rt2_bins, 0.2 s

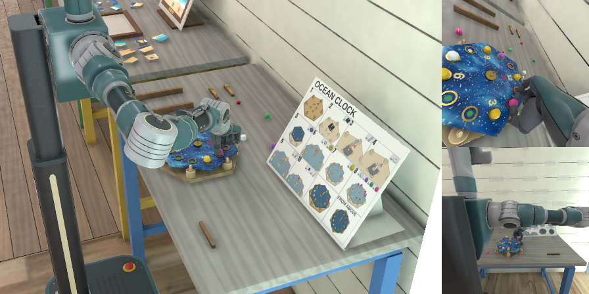R 382 -208 54, 1 -2 -100, 63 78 -1, 5, tips 18 32 107, 19 59 109, 7 45 62, -10 42 56, -22 42 51. Base. Camera -152 -1587 1049, 30 78 -55, 93 -36 0

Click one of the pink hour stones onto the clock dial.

0 128 128 127 128 128 128 255 128 128 128 128 128 128 128 128 128 128 128 128 128 128 128 128 128 128
